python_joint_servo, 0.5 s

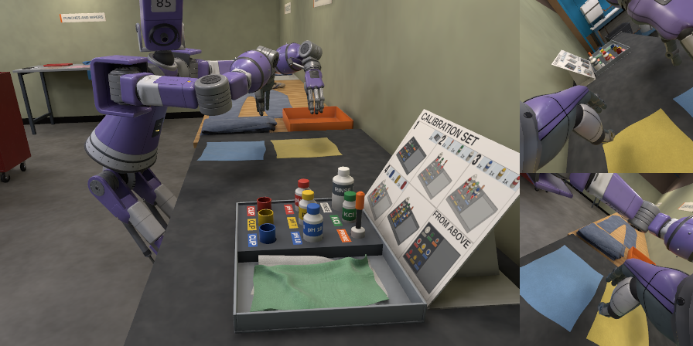R joints 116 13 -74 95 106 -73 -31, 402 131 178, 0 0 -100, -37 93 0, 51, tips 15 34 124, 21 100 126, 4 100 125, -13 100 121. L joints 113 52 -68 81 107 -78 -41, 570 225 178, 0 1 -100, -37 93 1, 51, tips 15 -34 124, 21 -100 125, 4 -100 125, -12 -100 122. Torso joints 390. Base. Camera 842 -1229 480, -29 89 -36, 95 30 -3
right.servo_j([2.018, 0.220, -1.300, 1.653, 1.848, -1.266, -0.537])
right.gripper.move(0.051)
right.move_thumb(0.015, 0.034, 0.124)
right.move_index(0.021, 0.100, 0.126)
right.move_middle(0.004, 0.100, 0.125)
right.move_ring(-0.013, 0.100, 0.121)
left.servo_j([1.966, 0.914, -1.182, 1.407, 1.867, -1.363, -0.719])
left.gripper.move(0.051)
left.move_thumb(0.015, -0.034, 0.124)
left.move_index(0.021, -0.100, 0.125)
left.move_middle(0.004, -0.100, 0.125)
left.move_ring(-0.012, -0.100, 0.122)
torso.move(0.390)
base.move(0.000, 0.000, 0.000)

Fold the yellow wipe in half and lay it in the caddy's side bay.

right.move_index(0.021, 0.099, 0.126)
left.gripper.move(0.050)
left.move_ring(-0.012, -0.101, 0.122)
base.move(-0.013, 0.039, 0.000)
